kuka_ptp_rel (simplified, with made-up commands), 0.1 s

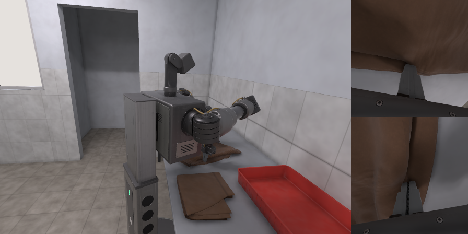R joints 98 -9 -123 112 -51 -6 17, 358 28 17, -1 9 -100, 17 -98 -9, 2. L joints 91 30 -115 96 -70 15 74, 459 241 18, -30 -5 -95, -94 -16 31, 0. Torso joints 715. Base. Camera -361 -717 638, 50 81 -30, 85 -52 4

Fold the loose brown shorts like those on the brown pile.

R: PTP_REL {A1 0.27, A2 0.19, A3 0.15, A4 0.23, A5 -0.06, A6 0.17, A7 0.04}
R: GRIP(0.5)
